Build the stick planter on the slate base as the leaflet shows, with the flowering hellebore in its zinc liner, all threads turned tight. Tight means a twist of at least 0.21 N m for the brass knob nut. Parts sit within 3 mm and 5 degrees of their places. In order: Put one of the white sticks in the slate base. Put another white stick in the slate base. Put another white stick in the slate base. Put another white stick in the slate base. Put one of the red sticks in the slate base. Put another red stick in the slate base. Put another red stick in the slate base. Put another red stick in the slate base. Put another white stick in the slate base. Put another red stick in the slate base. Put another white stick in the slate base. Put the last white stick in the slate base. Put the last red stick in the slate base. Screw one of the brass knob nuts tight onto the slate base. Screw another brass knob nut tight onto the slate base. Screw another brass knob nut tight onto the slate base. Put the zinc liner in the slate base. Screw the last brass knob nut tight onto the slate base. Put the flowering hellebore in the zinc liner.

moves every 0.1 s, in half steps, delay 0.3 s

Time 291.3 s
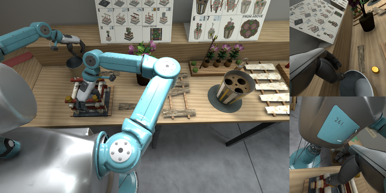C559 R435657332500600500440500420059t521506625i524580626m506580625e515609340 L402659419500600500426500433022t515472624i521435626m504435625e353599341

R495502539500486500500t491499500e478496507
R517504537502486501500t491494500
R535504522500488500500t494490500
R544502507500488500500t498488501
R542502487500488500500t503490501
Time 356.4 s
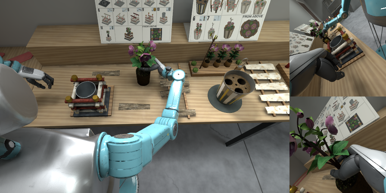C559 R493663398401515497496500600009t515528624i516562626m506543574e522664307 L372661361500600500402500480014t516468625i521438625m504439625e302597306

R503500499t500504500i501494500
Rt500504500i500494499
R503500497t500505500i500497499
R503500497t500503499i501494498
Rt501508497i502491497m500500498
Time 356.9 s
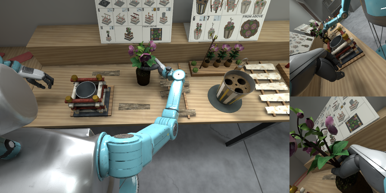C559 R494663398401515497496499600000t515534624i516555626m506543574e522664307 L372661361500600500402500480014t516468625i521438625m504439625e302597306

Rt501512496i502486495m500500497
Rt501512496i502487495m500500497
Rm500500497
Rt501511496m500500497
R502492501m500500497
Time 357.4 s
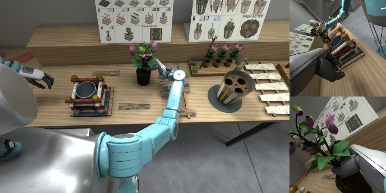C559 R494663398401515497496500600000t515537624i517549625m506543571e522664307 L372661361500600500402500480014t516468625i521438625m504439625e302597306

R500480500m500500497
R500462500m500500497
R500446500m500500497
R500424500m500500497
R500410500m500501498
